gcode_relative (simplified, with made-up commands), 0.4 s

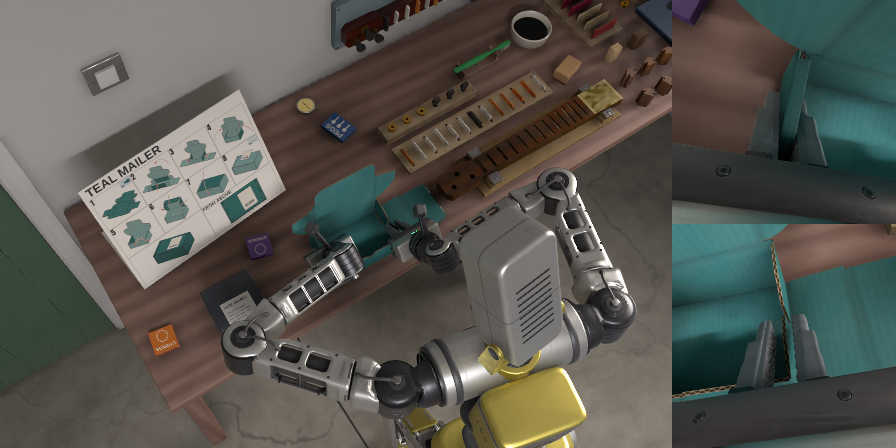R 454 48 55, 75 18 -64, 23 -97 0, 16. L 465 233 28, 55 12 -83, 22 -98 1, 9. Base. Camera -227 448 1638, 42 -15 -90, -33 -94 1

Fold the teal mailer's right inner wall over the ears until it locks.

T1 G91 G1 X-22.2 Y-5.3 Z19.0
T2 G91 G1 X0.0 Y0.0 Z0.0 A0.0 B0.0 C0.0 S6.8
